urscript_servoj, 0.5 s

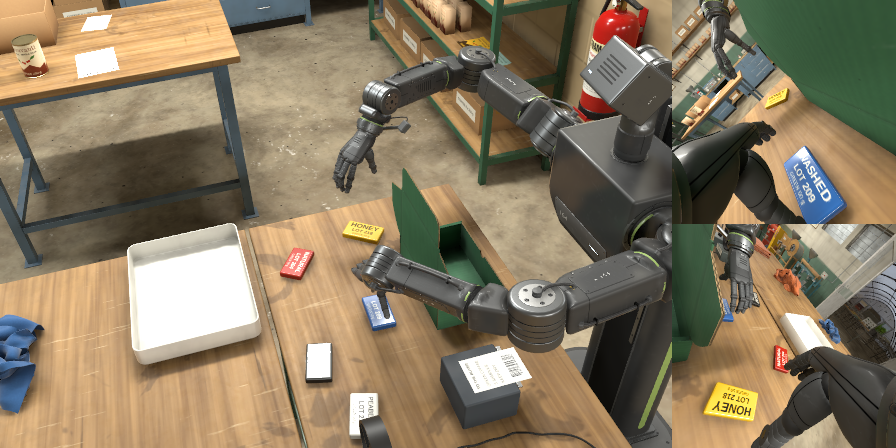R joints 126 81 -119 106 100 -58 -6, 496 -360 955, 0 0 -100, 87 49 0, 81, tips 13 -10 103, 18 89 104, 3 90 105, -11 90 102, -24 88 86. L joints 90 14 -97 69 119 -55 -47, 550 -65 862, 0 0 -100, 4 100 0, 81, tips 13 28 92, 17 -107 92, 3 -108 94, -11 -108 90, -25 -103 72. Torso joints 613. Base. Camera 842 893 1915, -17 -75 -64, -96 27 -6
servoj([2.1940, 1.4113, -2.0731, 1.8514, 1.7530, -1.0097, -0.1017]) # right
rq_move(0) # right
set_thumb([0.013, -0.010, 0.103]) # right
set_index([0.018, 0.089, 0.104]) # right
set_middle([0.003, 0.090, 0.105]) # right
set_ring([-0.011, 0.090, 0.102]) # right
set_little([-0.024, 0.088, 0.086]) # right
servoj([1.5771, 0.2368, -1.6962, 1.2034, 2.0787, -0.9657, -0.8210]) # left
rq_move(0) # left
set_thumb([0.013, 0.028, 0.092]) # left
set_index([0.017, -0.107, 0.092]) # left
set_middle([0.003, -0.108, 0.094]) # left
set_ring([-0.011, -0.108, 0.090]) # left
set_little([-0.025, -0.103, 0.072]) # left
set_torso([0.613])
set_base([0.000, 0.000, 0.0000])

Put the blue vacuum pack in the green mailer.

servoj([1.5462, 0.2366, -1.7015, 1.2037, 2.0647, -0.9491, -0.8382]) # left
set_thumb([0.013, 0.023, 0.096]) # left
set_index([0.017, -0.103, 0.096]) # left
set_middle([0.003, -0.102, 0.098]) # left
set_ring([-0.011, -0.103, 0.094]) # left
set_little([-0.024, -0.100, 0.076]) # left
